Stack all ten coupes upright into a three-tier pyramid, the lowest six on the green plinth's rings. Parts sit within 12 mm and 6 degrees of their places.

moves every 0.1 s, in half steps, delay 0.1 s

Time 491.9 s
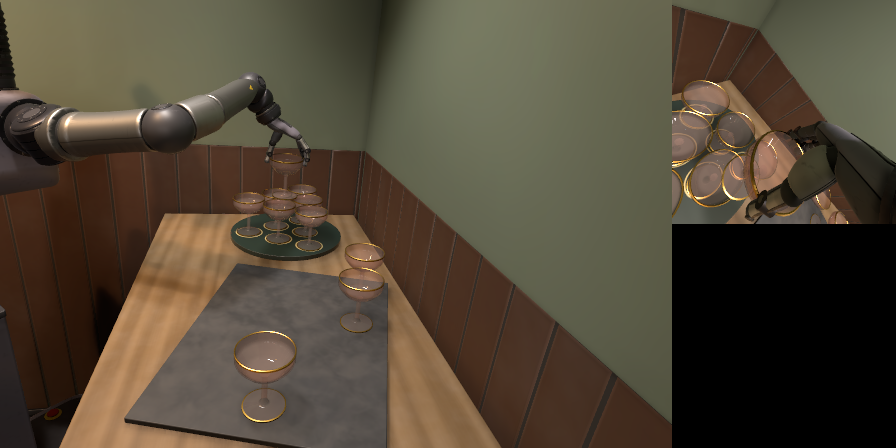C521 R474570531498600501598502519081t512489603i518590604m504585605r490584602e425538459

R518498642500510500500t497522502m501485500
R513502617e489494628
R510508587
R504506550
Rt498521502i497480504
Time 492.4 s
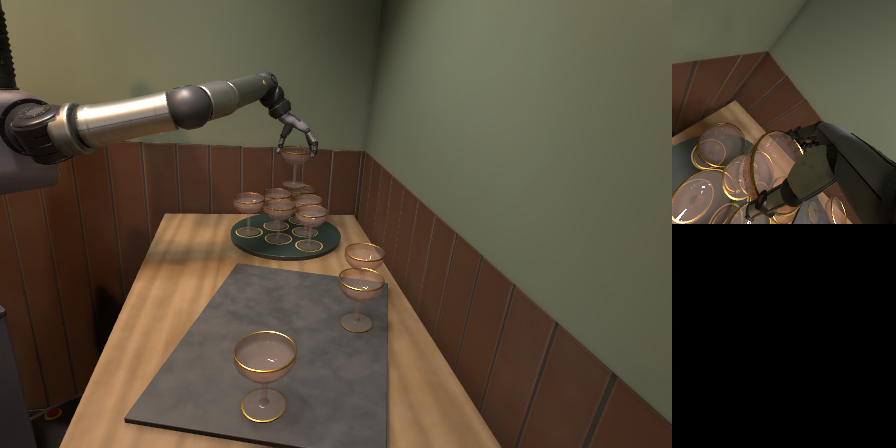C521 R477571555498600501599502513081t512489603i518589604m504585605r490583602e424535483

R497498508
hold
hold
hold
hold
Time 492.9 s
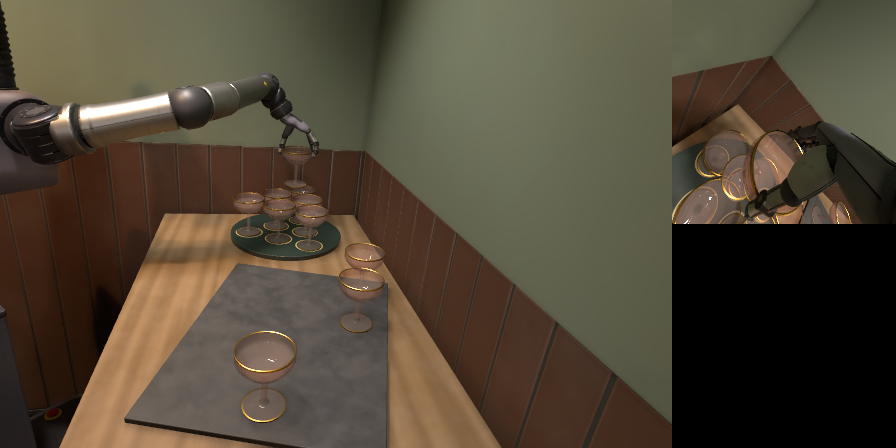C521 R478572557498600501599502513081t513489603i518588604m503585605r490583602e424535484

hold
R496496496
hold
R496494496
hold
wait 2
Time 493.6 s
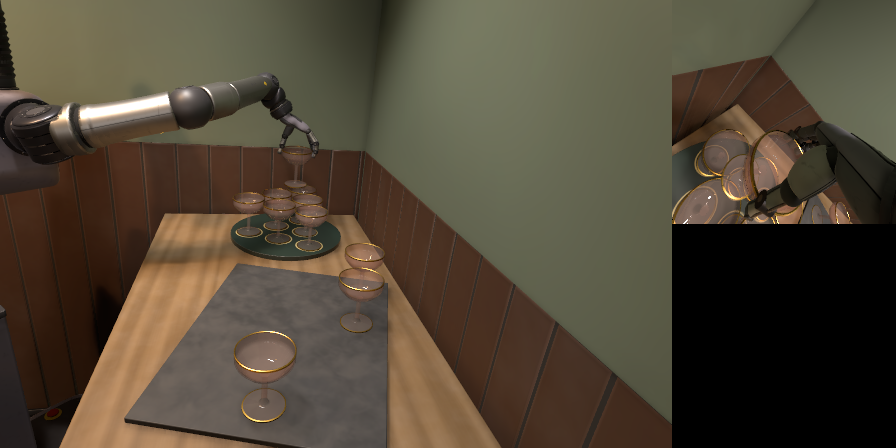C521 R478571556498600501599502513081t513489603i518588604m503585605r490583602e424535483

R498510500496500498500
R500522502494500498500
R500532502492500497500
R500532502t497520503
R498528500
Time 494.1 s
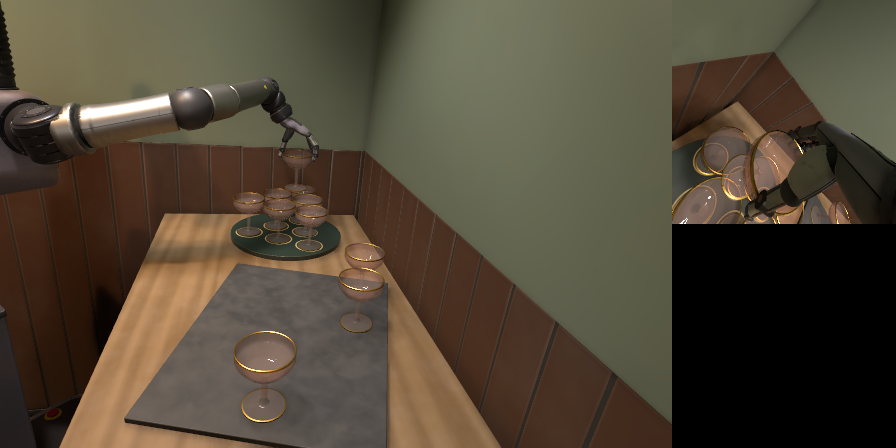C521 R478576557499600498599501513081t513489603i518588604m503585605r490583602e424536485

R498520500500500500500
hold
R496504500t498515503i499488503m501490500r500495501
R496500500500502500500t499505501i500496501m500497500r500499500
Rt500499500i500501500m500501500r500501500
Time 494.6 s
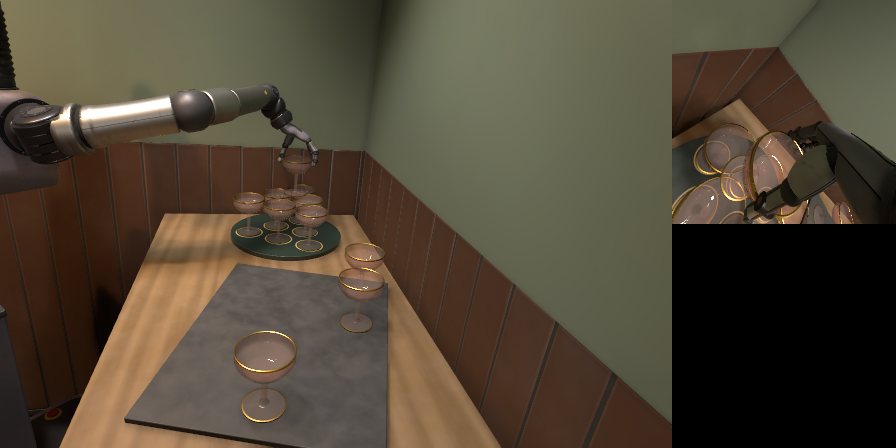C521 R478578557499600498599501513081t513487602i518589604m503584606r490582603e424537485

R496500500500502500500t500498500i500501500m500503500r500503500
Rt500498499i499502499m500504500r500504500
Rt500499499i499503498m500505499r500505500
Rt500493496i500510493m500511495r500513495
Rt500495497i500509495m500510495
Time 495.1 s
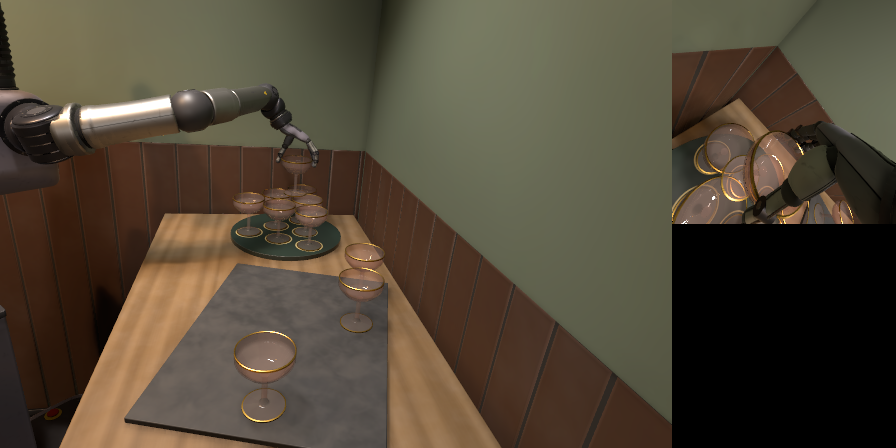C521 R478579557499600498599501512081t513482600i517593602m503590604r490589602e424537485

R498494500t500498498i500505497r500509495
R498472498502500498500
R498448496504498498500t500502501
R503428486
R514424473504498498500
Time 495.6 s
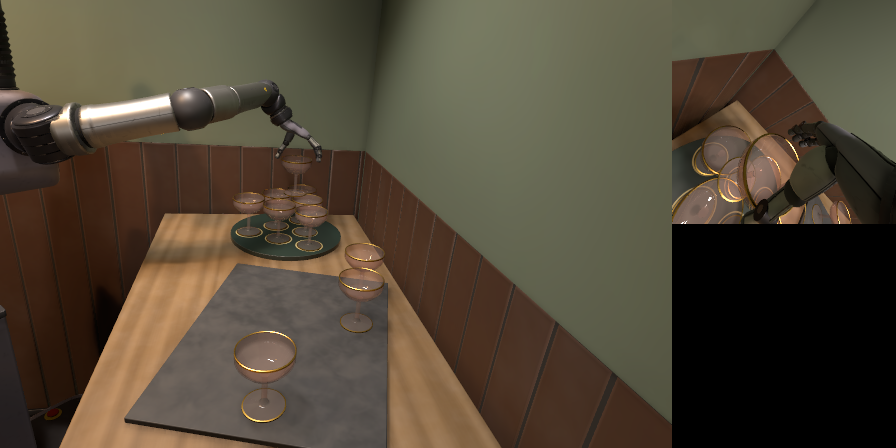C521 R478573556500600499599501513081t513480599i517598599m503598601r490598597e424535484

R532442444502500498500e505490462
R552466416502502498500e512506445
R566488393
R575500381500504500500
R575508377500504500500
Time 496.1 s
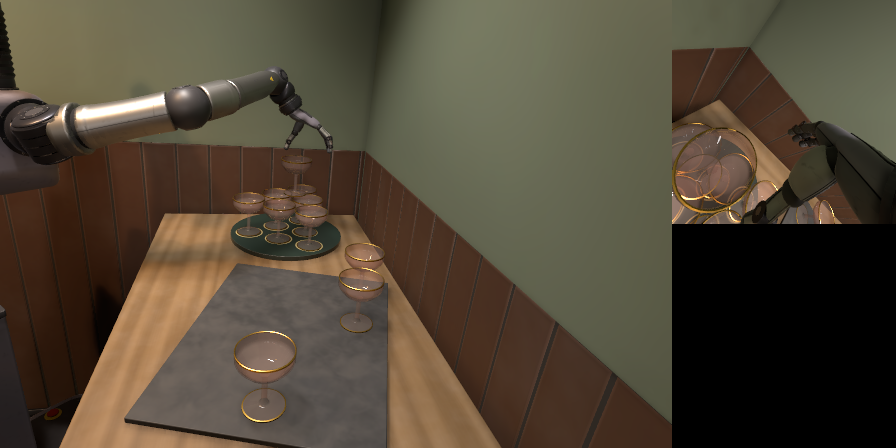C521 R488566541500600500599500512081t513480599i517598599m503598601r490598597e425535474

R575512377500504500500
R575520377500504500500
R577524377500504498500
R575534379500504498500
R573544381
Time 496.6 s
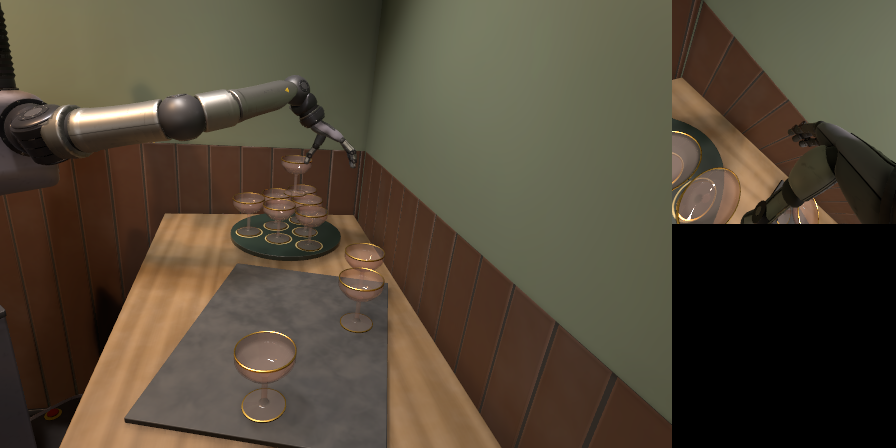C521 R504570517500600501600500510081t513480599i517598599m503598601r490598597e426538463

R569560387498504500500
R564574396
R555592414498504500500e502544494
R541600433500504498500
R525592458
